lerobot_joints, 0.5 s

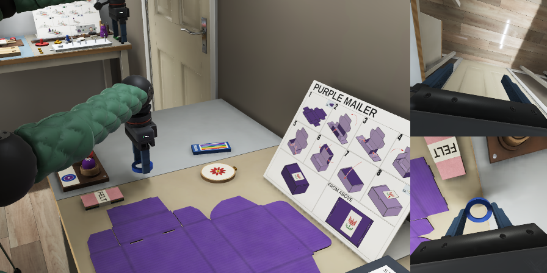R joints 93 71 -98 123 -93 84 -128, 626 -375 58, 0 0 -100, 0 100 0, 56. L joints 99 58 -88 94 95 -99 37, 810 415 233, 0 0 -100, 0 100 0, 110. Torso joints 543. Base. Camera 321 -1417 647, 39 81 -43, 90 -44 -1
{"right_j1.pos": 93.1, "right_j2.pos": 71.1, "right_j3.pos": -98.5, "right_j4.pos": 122.8, "right_j5.pos": -92.6, "right_j6.pos": 84.4, "right_j7.pos": -128.4, "right_grip.pos": 51, "left_j1.pos": 99.2, "left_j2.pos": 57.9, "left_j3.pos": -88.3, "left_j4.pos": 94.3, "left_j5.pos": 95.4, "left_j6.pos": -98.9, "left_j7.pos": 36.9, "left_grip.pos": 100, "t1.pos": 543.2, "forward.pos": 0.0, "left.pos": 0.0, "turn_left.pos": 0.0}

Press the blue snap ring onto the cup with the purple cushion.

{"right_j1.pos": 96.6, "right_j2.pos": 71.2, "right_j3.pos": -96.8, "right_j4.pos": 135.0, "right_j5.pos": -89.3, "right_j6.pos": 87.9, "right_j7.pos": -116.5, "right_grip.pos": 42, "left_j1.pos": 99.4, "left_j2.pos": 57.8, "left_j3.pos": -88.2, "left_j4.pos": 94.1, "left_j5.pos": 95.6, "left_j6.pos": -99.1, "left_j7.pos": 36.8, "left_grip.pos": 100, "t1.pos": 539.2, "forward.pos": 0.0, "left.pos": 0.0, "turn_left.pos": 0.0}
